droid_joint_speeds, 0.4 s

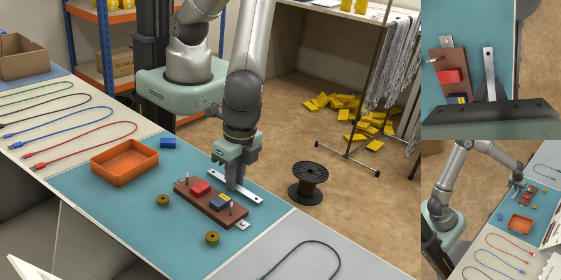R joints 6 42 -32 106 33 41 -58, 476 -256 816, 1 0 -100, -1 100 0, 17. Torso joints 476. Base. Camera 896 -790 1337, -58 62 -52, 71 71 5

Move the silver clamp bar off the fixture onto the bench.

[0.01, -0.01, 0.01, 0.01, 0.01, -0.02, -0.01, 0.69, 0.000, 0.000, 0.000, 0.000]
